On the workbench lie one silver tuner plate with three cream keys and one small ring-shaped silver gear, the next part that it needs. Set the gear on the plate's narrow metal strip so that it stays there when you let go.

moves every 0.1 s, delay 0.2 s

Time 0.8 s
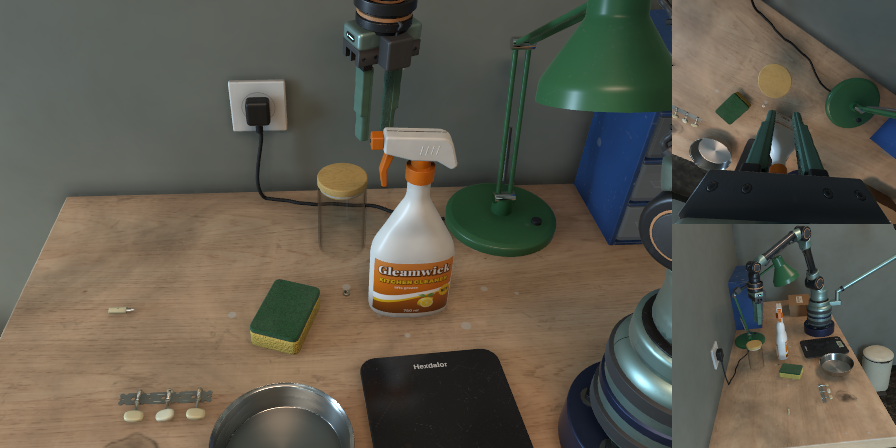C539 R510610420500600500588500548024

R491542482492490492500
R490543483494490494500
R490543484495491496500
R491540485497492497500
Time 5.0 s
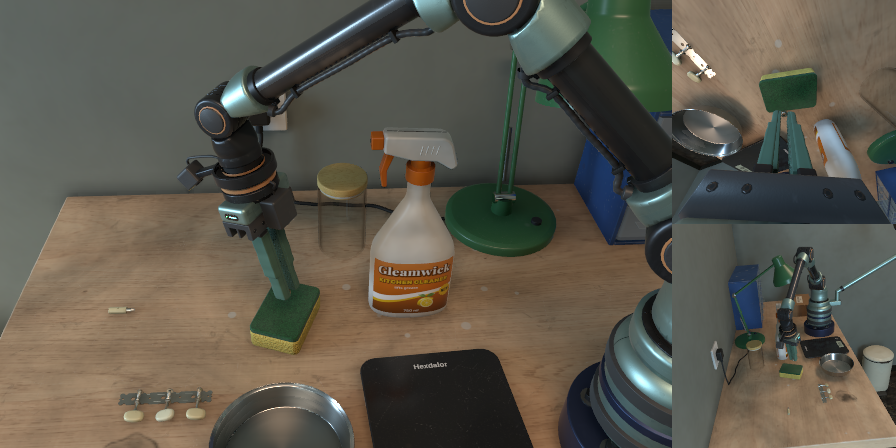C539 R480641381523597491548497588009

R463513469500489501500
R463514470500490501500
R468515474500492500500
R475514480500494500500
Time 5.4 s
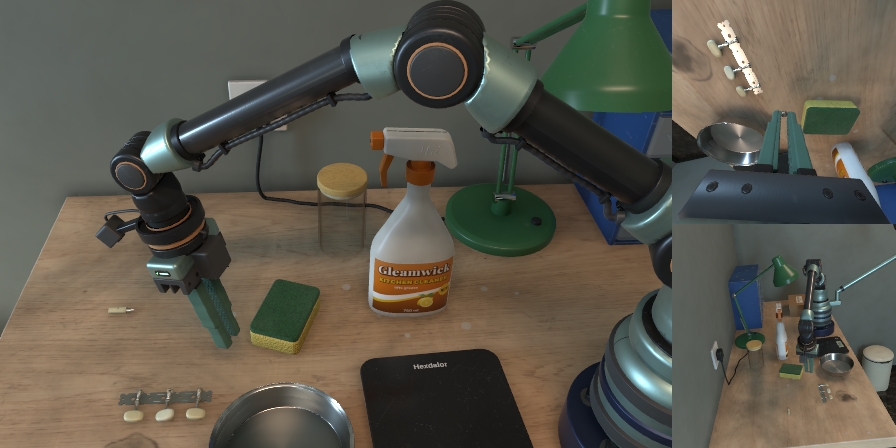C539 R463647367524597495532497595009

R482512487500496501500
R488510492
R494506497500499501500
hold
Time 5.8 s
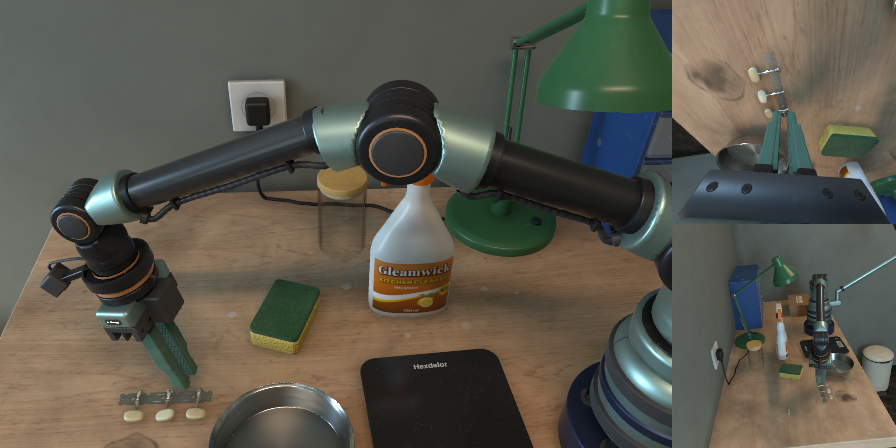C539 R455652360524597497526497596009

R500500500
hold
R500501500
R500505500
R500510500
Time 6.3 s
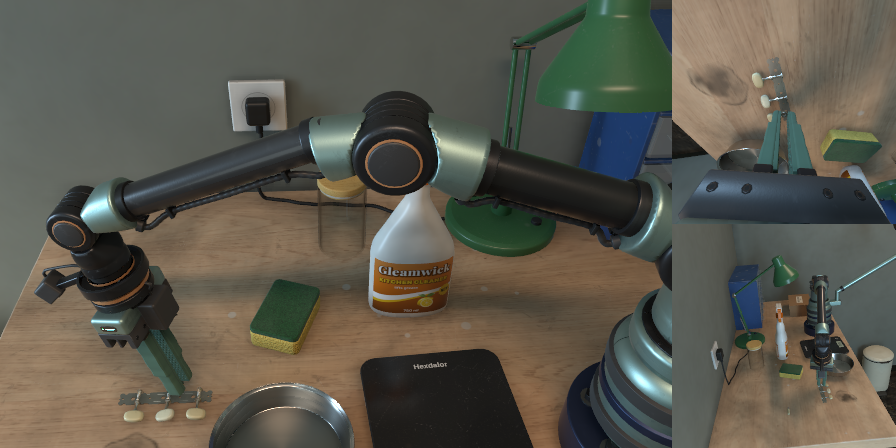C539 R454653360524597497526497597009

R500511500
R500509500
R500507500
R500504500
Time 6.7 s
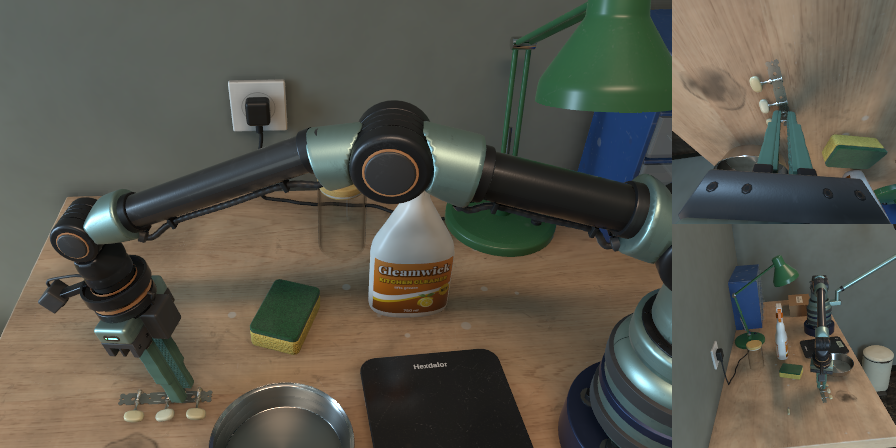C539 R454657360524597497526497597009

hold
hold
R500500500500500500510
R500501500500500500505
hold
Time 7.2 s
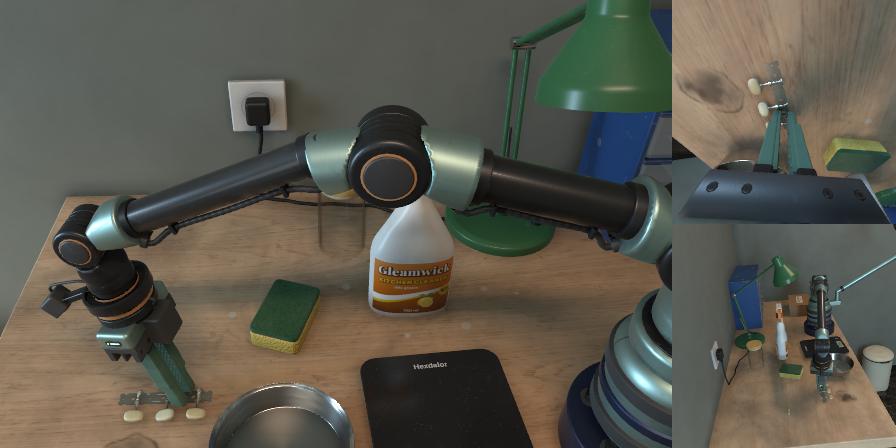C539 R454658360524597497526497597009

hold
R500497500
R500494500
R499488500
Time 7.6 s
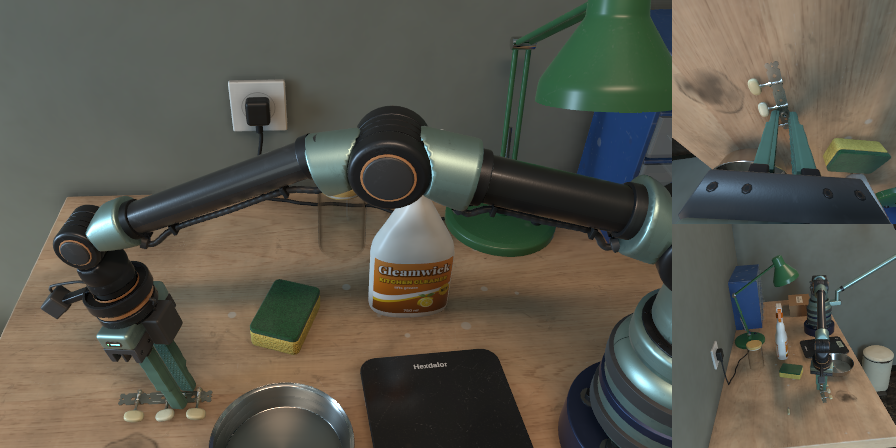C539 R454658360524597497526497597014

R499481500
R498474500500500500540
R496469501500500500540
R495470501500500499540
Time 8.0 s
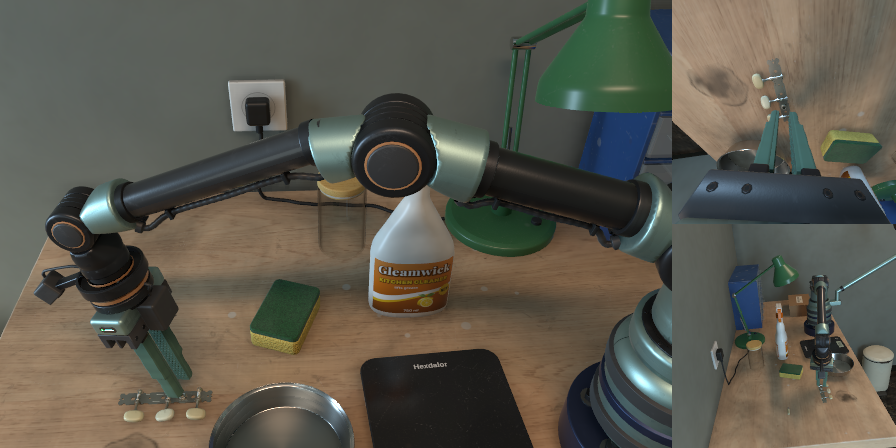C539 R454650360523597497526497597021

R496477501500500499528
R497486500
hold
hold
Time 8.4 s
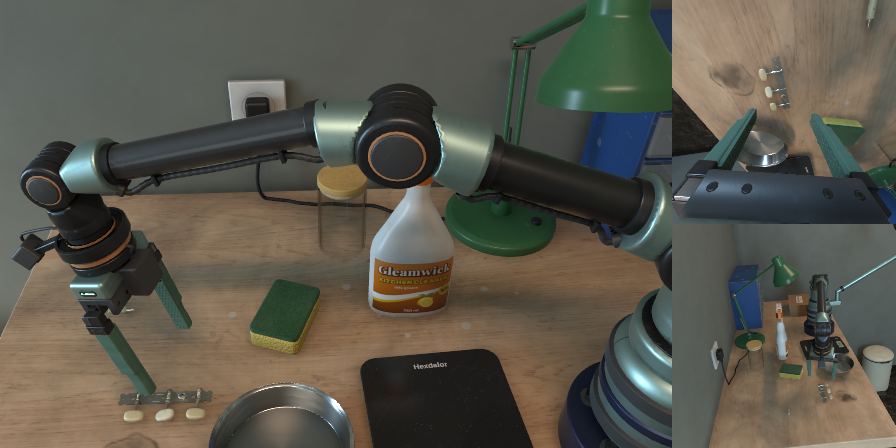C539 R451639360524597497526497597080

R500500500
hold
hold
hold
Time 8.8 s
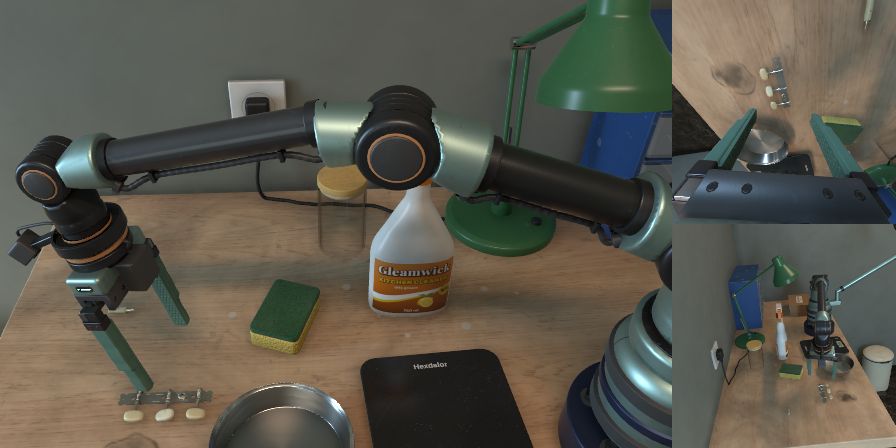C539 R451639360524597497526497597080

hold
hold
hold
hold
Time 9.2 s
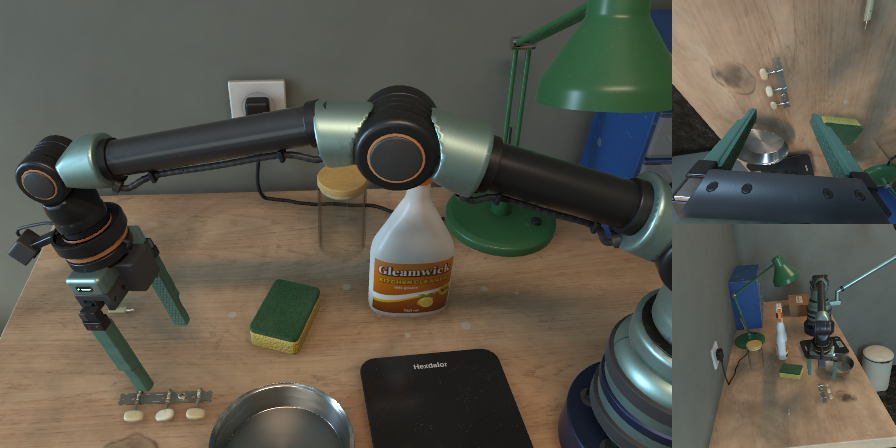C539 R451639360524597497526497597080

done
